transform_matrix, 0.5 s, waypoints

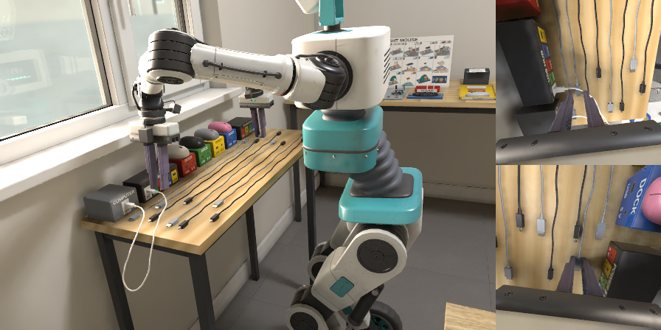R 438 -360 14, 0 -12 -99, 100 -6 0, 15. L 484 274 65, 1 12 -99, -100 4 0, 24. Base. Camera -148 1071 471, 39 -85 -36, -92 -38 -9
right matrix: 0.064 0.998 -0.004 0.438 0.991 -0.064 -0.117 -0.360 -0.117 0.003 -0.993 0.014; gripper: 0.015
left matrix: -0.044 -0.999 0.005 0.484 -0.992 0.045 0.120 0.274 -0.120 0.000 -0.993 0.065; gripper: 0.024
base: 0.000 0.000 0.000

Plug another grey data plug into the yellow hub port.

right matrix: 0.063 0.998 -0.004 0.437 0.991 -0.063 -0.117 -0.370 -0.117 0.004 -0.993 0.045; gripper: 0.000
left matrix: -0.053 -0.999 0.006 0.483 -0.991 0.054 0.120 0.256 -0.120 0.000 -0.993 0.065
